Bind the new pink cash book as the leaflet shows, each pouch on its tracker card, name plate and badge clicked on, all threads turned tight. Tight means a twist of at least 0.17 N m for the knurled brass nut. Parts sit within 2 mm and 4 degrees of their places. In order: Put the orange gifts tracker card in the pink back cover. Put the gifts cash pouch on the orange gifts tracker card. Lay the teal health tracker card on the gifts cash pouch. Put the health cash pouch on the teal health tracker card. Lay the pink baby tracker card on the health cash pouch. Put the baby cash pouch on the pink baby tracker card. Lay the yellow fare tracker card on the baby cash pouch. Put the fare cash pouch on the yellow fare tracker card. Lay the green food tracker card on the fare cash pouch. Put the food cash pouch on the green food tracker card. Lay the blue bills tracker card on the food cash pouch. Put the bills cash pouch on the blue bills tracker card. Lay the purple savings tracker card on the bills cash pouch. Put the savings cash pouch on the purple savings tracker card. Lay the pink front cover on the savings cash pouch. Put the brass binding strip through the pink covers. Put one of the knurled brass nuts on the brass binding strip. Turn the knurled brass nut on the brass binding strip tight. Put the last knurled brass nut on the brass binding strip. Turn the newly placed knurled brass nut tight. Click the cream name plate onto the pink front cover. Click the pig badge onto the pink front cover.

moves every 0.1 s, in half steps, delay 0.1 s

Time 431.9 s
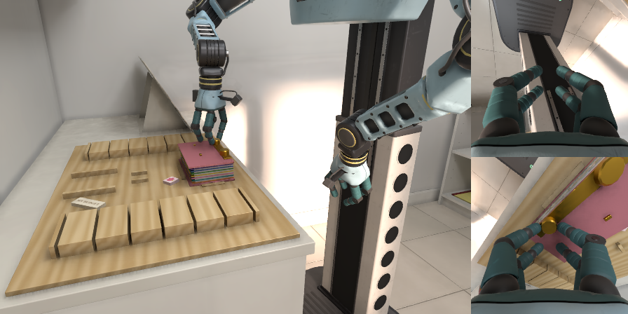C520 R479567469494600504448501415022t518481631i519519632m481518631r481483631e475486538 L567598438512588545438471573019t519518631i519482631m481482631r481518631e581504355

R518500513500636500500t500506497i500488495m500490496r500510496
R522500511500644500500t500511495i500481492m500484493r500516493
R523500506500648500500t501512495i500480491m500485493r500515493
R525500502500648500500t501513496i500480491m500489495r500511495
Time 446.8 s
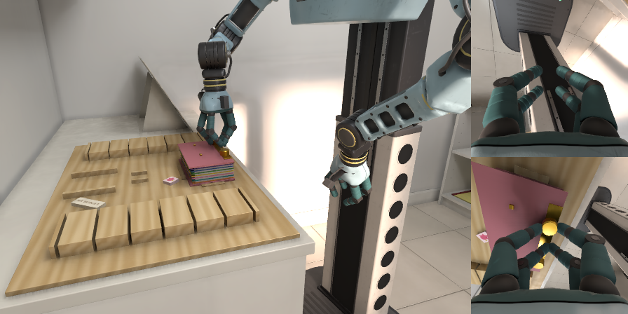C520 R486568462504600494586500551016t518484629i519517630m481504630r481495631e491505541 L567598438512588545438471573019t519518631i519482631m481482631r481518631e581504355

R498496498500530502500
R498496498500532502500
R498496498500532502500
R498496498500532502500
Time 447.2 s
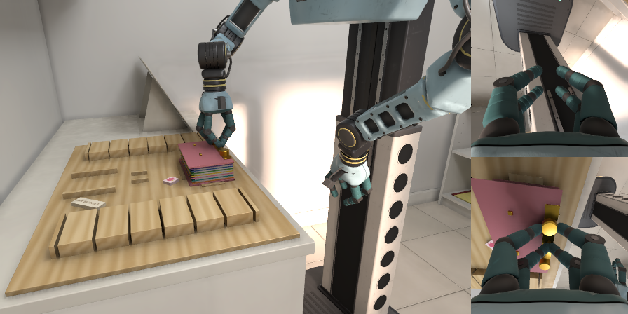C520 R485569462503600494593500538016t518484629i519516630m481504630r481495631e492506541 L567598438512588545438471573019t519518631i519482631m481482631r481518631e581504355

R496496501500532502500
R496496501500534500500
R496496501500534500500
R496496501500534502500
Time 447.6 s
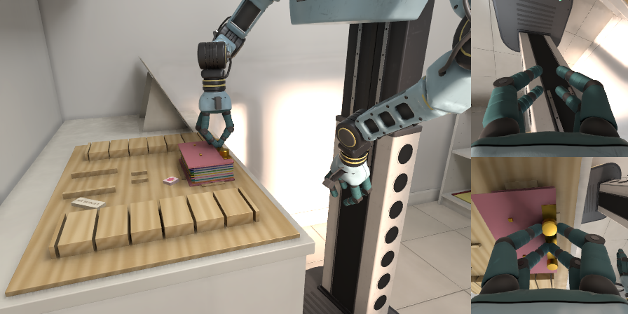C520 R484569462501600494598500520016t518484629i519516630m481504630r481495631e493507541 L567598438512588545438471573019t519518631i519482631m481482631r481518631e581504355

R496496501500532502500
R496496501500532502500
R496496503500532502500
R496496503500534502500
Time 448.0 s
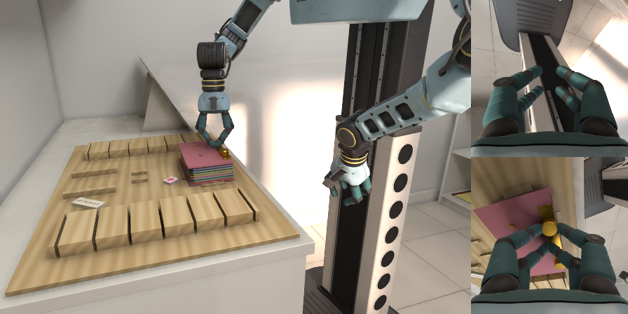C520 R483569461500600493600500499016t517484629i519516630m481504630r481495631e495508541 L567598438512588545438471573019t519518631i519482631m481482631r481518631e581504355

R496496503500534502500
R498496502500528502500
R498496502500518502500
hold
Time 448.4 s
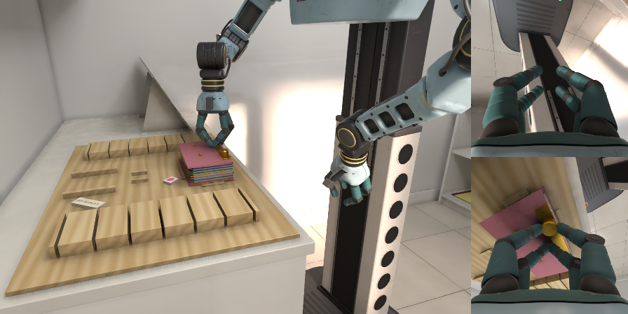C520 R483569462499600493599500483016t517484629i519516630m481504630r481495631e496509540 L567598438512588545438471573019t519518631i519482631m481482631r481518631e581504355

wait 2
Rt501528485i499458469m500460463r500541463
Rt501511495i500481491m500481489r500519489
Rt500499500i500501500m500501500r500499500
Rt500497500i500503500m500503500r500497500
Rt500496500i500504500m500505500r500496500
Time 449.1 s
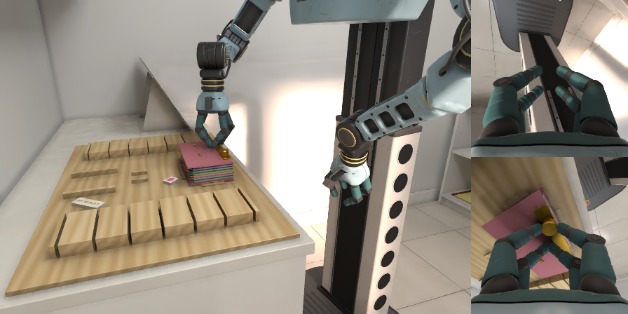C520 R482568462498600494598501480020t518482629i519518631m481505631r481493631e497509540 L567598438512588545438471573019t519518631i519482631m481482631r481518631e581504355

Rt500491501i500508500m500517500r500485500
Rt501491501i500508500r500485500
Rt501496501i500504500
R504500501500498500500t501502501i500499501
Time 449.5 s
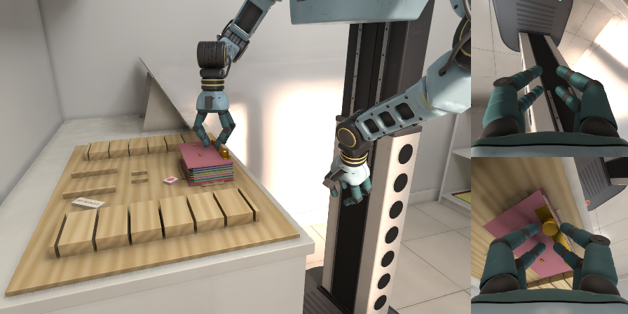C520 R482568462498600494598501480034t518475630i519525631m481517631r481483631e496509540 L567598438512588545438471573019t519518631i519482631m481482631r481518631e581504355

R504500501500486500500m500503500
R506500501500470500500i500498500
R510500500500448500500
R512500500500430500500
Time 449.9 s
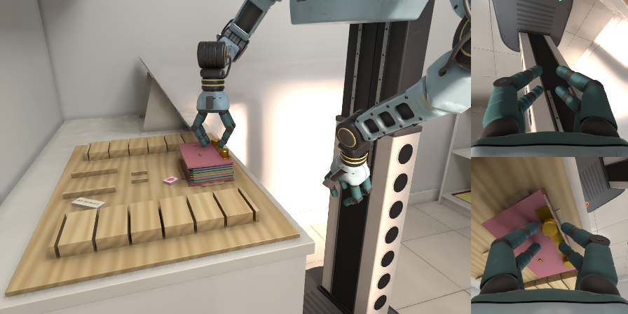C520 R483568462499600494599501490031t519476631i519524631m481523631r481477631e495508541 L567598438512588545438471573019t519518631i519482631m481482631r481518631e581504355

R514498502500416500500
R515498504500412500500
R513498506500422500500
R511498504500438498500
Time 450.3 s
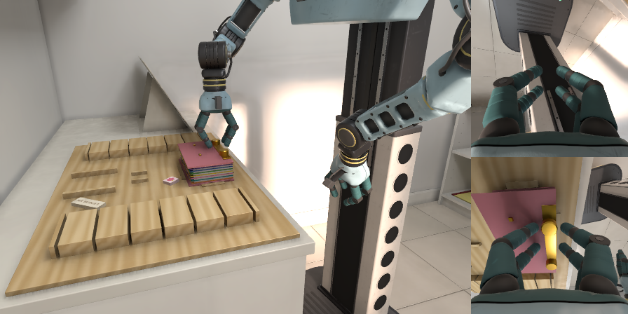C520 R485568462501600494595501530031t519477631i519524631m481523631r481477631e493506541 L567598438512588545438471573019t519518631i519482631m481482631r481518631e581504355

R507498503500462498500
R504498501500480500500
hold
hold
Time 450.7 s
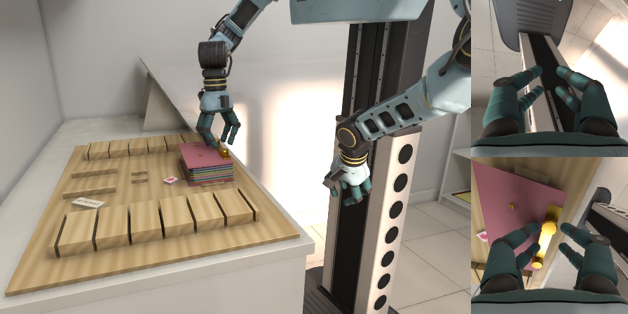C520 R486568462503600494583500556031t519477631i519524631m481523631r481477631e491504541 L567598438512588545438471573019t519518631i519482631m481482631r481518631e581504355

hold
Rt500505500i500496500m500495500r500505500
hold
Rt500505500i500496500m500495500r500505500
